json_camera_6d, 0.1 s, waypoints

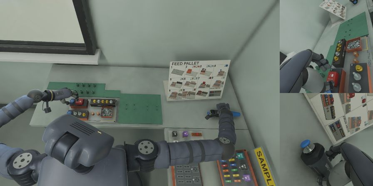R 571 142 1174, 44 50 75, 1 -84 55, 44, tips 16 17 125, 24 76 125, 7 76 125, -10 43 56, -22 42 51. L -422 52 1057, 16 42 89, -82 55 -11, 30, tips 15 -24 125, 24 -69 125, 6 -70 126, -10 -40 66, -21 -39 60. Camera 1062, 5 -55 -84
{"right": {"position": [0.571, 0.142, 1.174], "rotation": [-0.898, 0.231, 0.375, 0.014, -0.836, 0.549], "gripper": 0.044, "thumb": [0.016, 0.017, 0.125], "index": [0.024, 0.076, 0.125], "middle": [0.007, 0.076, 0.125], "ring": [-0.010, 0.043, 0.056], "little": [-0.022, 0.042, 0.051]}, "left": {"position": [-0.422, 0.052, 1.057], "rotation": [0.541, 0.716, -0.440, -0.825, 0.554, -0.113], "gripper": 0.030, "thumb": [0.015, -0.024, 0.125], "index": [0.024, -0.069, 0.125], "middle": [0.006, -0.070, 0.126], "ring": [-0.010, -0.040, 0.066], "little": [-0.021, -0.039, 0.060]}}

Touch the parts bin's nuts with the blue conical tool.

{"right": {"position": [0.571, 0.141, 1.172], "rotation": [-0.897, 0.231, 0.376, 0.015, -0.836, 0.548], "gripper": 0.031, "thumb": [0.016, 0.017, 0.125], "index": [0.024, 0.076, 0.126], "middle": [0.007, 0.076, 0.125], "ring": [-0.010, 0.043, 0.056], "little": [-0.022, 0.042, 0.051]}, "left": {"position": [-0.423, 0.051, 1.057], "rotation": [0.549, 0.713, -0.436, -0.821, 0.558, -0.121], "gripper": 0.030, "thumb": [0.015, -0.024, 0.125], "index": [0.024, -0.069, 0.125], "middle": [0.006, -0.070, 0.126], "ring": [-0.010, -0.040, 0.065], "little": [-0.021, -0.039, 0.060]}}
